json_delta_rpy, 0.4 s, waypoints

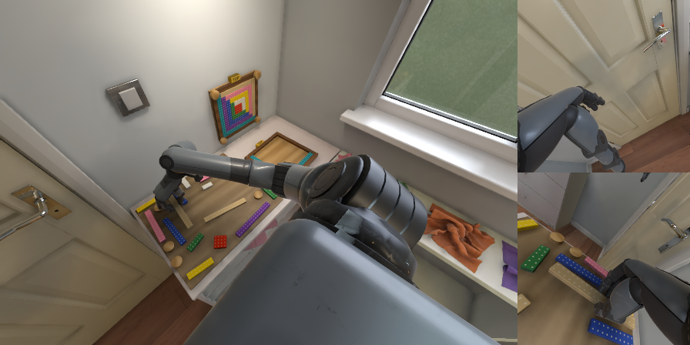R 569 -137 59, 1 -1 -100, 16 99 -1, 17, tips 17 30 124, 25 64 125, 6 64 125, -13 40 61. L 495 472 289, 0 0 -100, -100 0 0, 96, tips 17 13 122, 29 -106 123, 6 -107 125, -18 -107 121. Base. Head -50 51. Camera 99 -58 694, 40 -49 -78, -77 -64 0

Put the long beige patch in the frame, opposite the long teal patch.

{"right": {"position": {"x": -15.2, "y": -56.8, "z": 17.3}, "rotation": {"roll": 0.3, "pitch": 0.3, "yaw": -18.4}, "grip": 0.02, "thumb": {"thumb_x": 1.8, "thumb_y": 11.7, "thumb_z": -3.2}, "index": {"index_x": -0.5, "index_y": -6.3, "index_z": -1.5}, "middle": {"middle_x": 0.0, "middle_y": -4.4, "middle_z": -1.7}, "ring": {"ring_x": 0.0, "ring_y": 0.5, "ring_z": -2.6}}, "left": {"position": {"x": -0.4, "y": -0.4, "z": 0.5}, "rotation": {"roll": 0.1, "pitch": -0.1, "yaw": 0.0}}, "head": {"pan": 0.1, "tilt": 0.0}}
